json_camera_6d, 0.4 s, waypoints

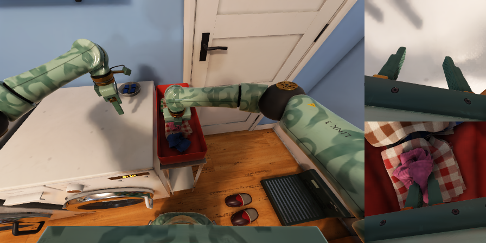R -22 13 603, -1 45 89, 99 -11 6, 10. L -274 -66 533, 3 66 75, 42 67 -61, 65. Base. Head 0 52. Camera 1296, 0 -62 -78
{"right": {"position": [-0.022, 0.013, 0.603], "rotation": [-0.129, -0.884, 0.450, 0.992, -0.112, 0.064], "gripper": 0.010}, "left": {"position": [-0.274, -0.066, 0.533], "rotation": [0.908, -0.333, 0.253, 0.417, 0.674, -0.610], "gripper": 0.065}, "base": [0.000, 0.000, 0.000], "head": [0.001, 0.902]}

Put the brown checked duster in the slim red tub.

{"right": {"position": [-0.014, 0.011, 0.603], "rotation": [-0.132, -0.884, 0.448, 0.991, -0.132, 0.030], "gripper": 0.035}, "left": {"position": [-0.274, -0.066, 0.533], "rotation": [0.908, -0.333, 0.253, 0.417, 0.674, -0.610], "gripper": 0.065}, "base": [0.000, 0.000, 0.000], "head": [0.004, 0.902]}
